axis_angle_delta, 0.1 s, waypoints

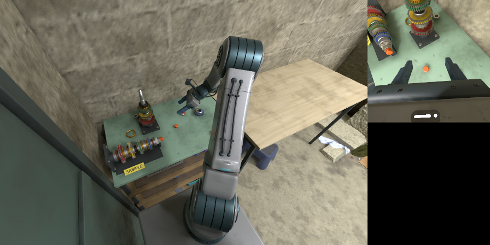R 576 -128 153, 33 63 -70, 89 -46 0, 72. Camera -6 117 747, 60 -28 -75, -42 -91 0

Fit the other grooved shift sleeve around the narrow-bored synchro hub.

position: -5.2 -13.3 -5.1; rotation: -0.10 -0.05 -0.99 0.8
